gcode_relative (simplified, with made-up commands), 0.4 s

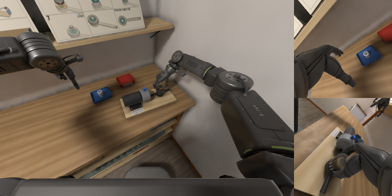R 599 -93 91, -1 0 -100, -32 95 0, 54, tips 12 7 105, 20 73 106, 5 73 106, -8 34 48, -18 34 44. L 477 335 246, 0 -1 -100, -78 -63 0, 81, tips 13 11 103, 20 -89 104, 5 -90 105, -8 -34 56, -18 -33 50. Base. Head 0 50. Camera 131 1 547, 64 0 -77, 0 -100 0

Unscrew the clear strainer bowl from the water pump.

T1 G91 G1 X0.3 Y-0.1 Z-0.9 A0.0 B-0.4 C-16.6 S57.2
T1 M100 (thumb) -0.2 1.8 0.0
T1 M100 (index) 0.0 -1.8 0.0
T1 M100 (middle) 0.0 -1.3 0.0
T1 M100 (ring) 0.0 -1.1 4.5
T1 M100 (little) 0.9 -1.8 4.3
T2 G91 G1 X0.3 Y0.4 Z-0.3
